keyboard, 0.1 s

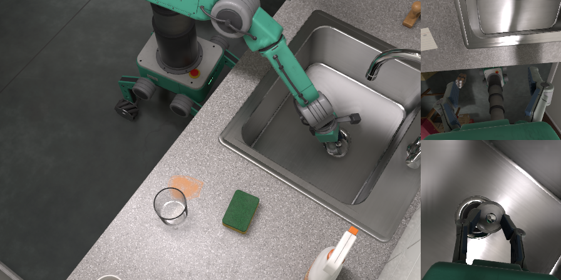R 319 1379 610, 43 90 -8, -18 0 -98, 41. L 183 1031 930, 0 100 0, -46 0 -89, 116. Camera 1403, -4 91 42, 100 5 0

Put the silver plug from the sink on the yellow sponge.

R> x40
